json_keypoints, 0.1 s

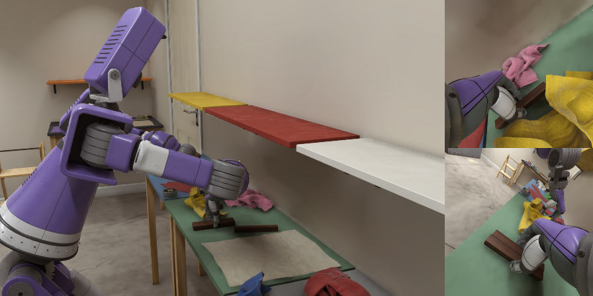R 437 93 18, 0 1 -100, 0 100 1, 33, tips 15 21 124, 21 69 125, 4 69 125, -12 68 122. L 506 318 17, 0 0 -100, -100 -4 0, 14, tips 16 -31 124, 21 -60 125, 3 -59 125, -13 -57 122. Base. Camera 17 -1287 605, 31 93 -22, 95 -32 -2
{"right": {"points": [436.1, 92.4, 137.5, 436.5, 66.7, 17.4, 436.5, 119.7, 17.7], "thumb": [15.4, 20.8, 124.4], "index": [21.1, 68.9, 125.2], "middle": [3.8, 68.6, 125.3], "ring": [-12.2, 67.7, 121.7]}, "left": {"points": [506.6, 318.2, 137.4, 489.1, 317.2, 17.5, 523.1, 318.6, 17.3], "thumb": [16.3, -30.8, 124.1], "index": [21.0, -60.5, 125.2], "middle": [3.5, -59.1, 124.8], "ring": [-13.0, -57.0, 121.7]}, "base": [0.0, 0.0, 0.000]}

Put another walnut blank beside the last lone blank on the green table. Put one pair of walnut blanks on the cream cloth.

{"right": {"points": [435.9, 91.4, 144.5, 436.4, 73.2, 24.4, 436.4, 111.2, 24.7], "thumb": [14.8, 38.9, 120.4], "index": [20.1, 59.0, 123.3], "middle": [4.1, 64.1, 124.0], "ring": [-12.6, 65.3, 121.0]}, "left": {"points": [509.7, 318.8, 143.4, 499.2, 318.1, 23.4, 519.2, 318.9, 23.4], "thumb": [16.1, -46.1, 119.2], "index": [20.6, -51.6, 122.2], "middle": [3.7, -56.0, 123.7], "ring": [-12.5, -54.9, 120.9]}, "base": [-0.1, 0.0, 0.000]}
